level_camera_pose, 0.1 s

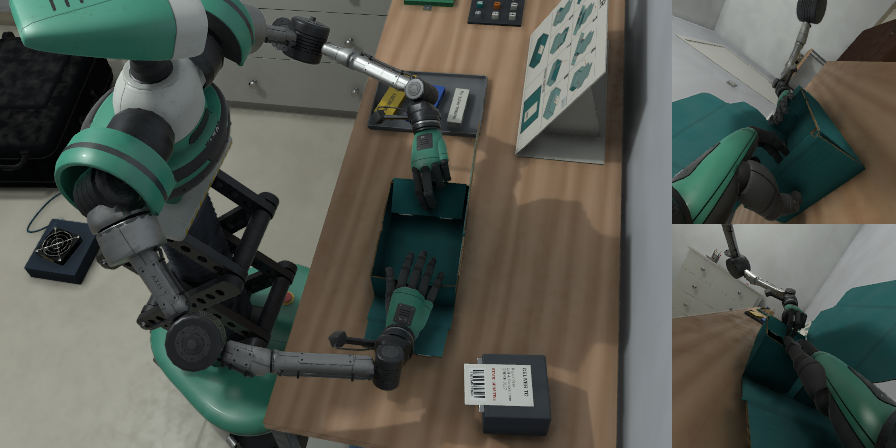R -6 1281 771, 8 85 52, 32 -51 80, 30, tips 56 104 74, 27 143 97, 4 153 102, -17 145 98, -40 122 85. L 65 1234 1003, 19 88 -44, 17 42 89, 49, tips 15 -15 124, 24 -81 125, 7 -78 125, -10 -40 64, -22 -39 58. Base. Camera 1290, -9 79 61, 99 11 0
R499820443508585552532449580030t500500500i500500500m500500500r500500500l500500500 L516809501519588456517542589049t500500500i500500500m500500500r500500500l500500500 B500500500

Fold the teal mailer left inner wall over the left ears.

R498822443507586551533450580031t501498502r499500499l500497503 L517810501521584451516547587031t500494500i499505500m500504499r500500497l501500498
